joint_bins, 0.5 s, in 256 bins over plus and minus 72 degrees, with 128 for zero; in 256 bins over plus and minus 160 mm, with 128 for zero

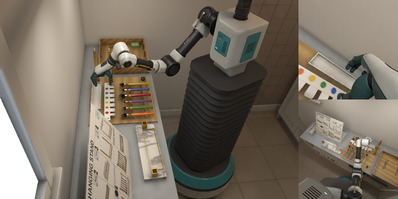R joints 38 2 83 -12 -85 21, 613 -286 106, 0 0 -100, 91 -40 0, 61, tips 15 9 124, 24 85 125, 6 85 125, -10 40 66, -22 39 60. Torso joints 345. Base. Camera 1001 764 1016, -41 -61 -68, -86 51 6

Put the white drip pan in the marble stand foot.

132 130 109 130 143 131 158 128 129 128 128 128 128 128 128 128 128 128 128 128 128 128 128 128 128 128
